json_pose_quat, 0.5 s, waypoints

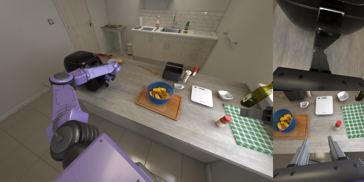R 481 -168 370, 60 24 -76, 37 -93 0, 50. L 452 660 105, -14 53 -84, 96 27 0, 0. Base. Head 38 46. Camera 113 49 644, 54 43 -72, 62 -78 0
{"right": {"position": [0.481, -0.168, 0.370], "rotation": [0.066, -0.922, -0.177, -0.337], "gripper": 0.050}, "left": {"position": [0.452, 0.660, 0.105], "rotation": [0.227, -0.580, -0.763, -0.173], "gripper": 0.000}, "base": [0.000, 0.000, 0.000], "head": [0.669, 0.803]}

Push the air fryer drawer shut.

{"right": {"position": [0.481, -0.167, 0.371]}, "left": {"position": [0.466, 0.608, 0.136], "gripper": 0.040}, "head": [0.668, 0.803]}
